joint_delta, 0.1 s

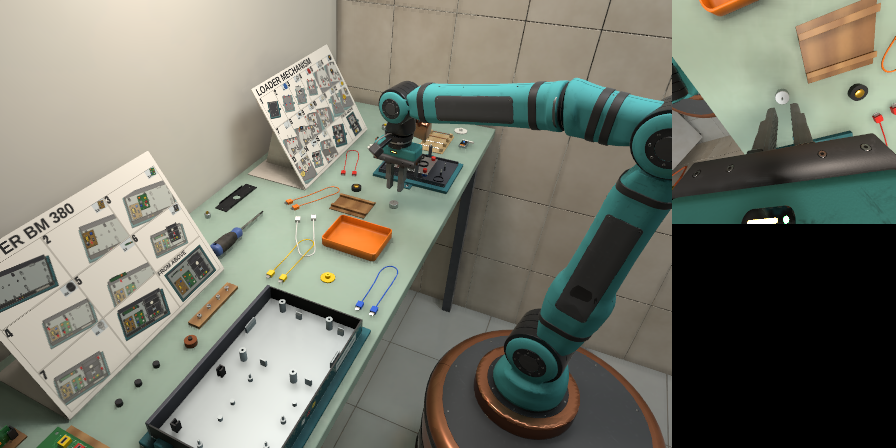R joints -13 -13 117 -1 76 82, 502 101 915, 1 -1 -100, 93 36 0, 19. Base. Camera -303 898 1613, 64 -49 -59, -60 -80 0

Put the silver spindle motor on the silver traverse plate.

R496500510504492503500 B500500500
